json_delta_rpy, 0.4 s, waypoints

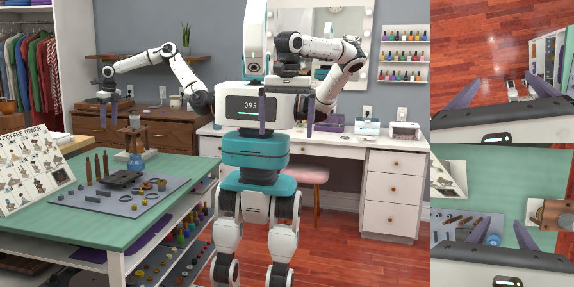R 1 -745 238, -2 -9 -100, -99 12 1, 66. L 497 195 375, 0 0 -100, 0 -100 0, 128. Base. Camera 1695 383 654, -92 -31 -25, -32 95 0

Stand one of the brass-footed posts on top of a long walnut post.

{"right": {"position": {"x": 114.6, "y": 41.0, "z": -66.9}, "rotation": {"roll": -2.9, "pitch": -0.3, "yaw": -10.7}}, "left": {"position": {"x": 0.1, "y": 0.0, "z": -0.2}}, "base": {"forward": -0.2, "left": 0.0, "turn_left": 0.0}}
